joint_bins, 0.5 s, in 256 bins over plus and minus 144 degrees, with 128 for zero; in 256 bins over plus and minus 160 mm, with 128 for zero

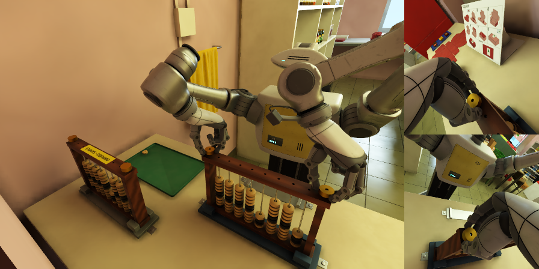R joints 105 54 -65 85 150 -105 -76, 535 -120 243, 0 0 -100, -84 54 0, 23, tips 15 30 134, 26 68 136, 7 70 136, -11 44 71. L joints 148 51 -119 115 119 -94 143, 539 182 242, 0 0 -100, -24 -97 0, 23, tips 15 -28 134, 26 -68 136, 7 -68 136, -11 -43 71. Torso joints 495. Base. Camera 947 169 577, -69 -52 -49, -58 82 -6

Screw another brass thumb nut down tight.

130 136 123 137 126 146 147 15 129 140 125 128 127 126 128 122 126 128 128 125 128 137 131 138 115 137 110 16 129 119 126 127 132 126 128 135 126 128 128 126 128 128 128 128
